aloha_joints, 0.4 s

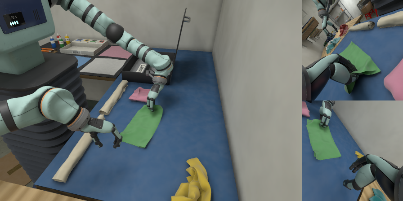R joints 24 53 -45 112 47 -64 57, 438 -205 101, 3 2 -100, 94 34 4, 32, tips 12 17 104, 18 62 105, 3 62 105. L joints 48 19 -42 43 111 -80 -66, 503 99 25, 0 -4 -100, 12 99 -4, 0, tips 14 -35 103, 18 -46 104, 4 -48 104. Torso joints 356. Base. Camera 662 -528 527, -21 79 -58, 97 25 0
[0.843, 0.339, -0.740, 0.743, 1.940, -1.395, -1.150, 0.00, 0.014, -0.035, 0.103, 0.018, -0.046, 0.104, 0.004, -0.048, 0.104, 0.425, 0.927, -0.782, 1.960, 0.814, -1.119, 0.991, 0.40, 0.012, 0.017, 0.104, 0.018, 0.062, 0.105, 0.003, 0.062, 0.105, 0.356, 0.000, 0.000, 0.000]

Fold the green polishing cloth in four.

[0.824, 0.440, -0.750, 0.985, 1.944, -1.433, -0.958, 0.00, 0.014, -0.041, 0.100, 0.018, -0.041, 0.102, 0.004, -0.046, 0.103, 0.425, 0.927, -0.782, 1.960, 0.814, -1.119, 0.991, 0.40, 0.013, 0.017, 0.104, 0.018, 0.062, 0.105, 0.003, 0.062, 0.105, 0.356, 0.000, 0.000, 0.000]
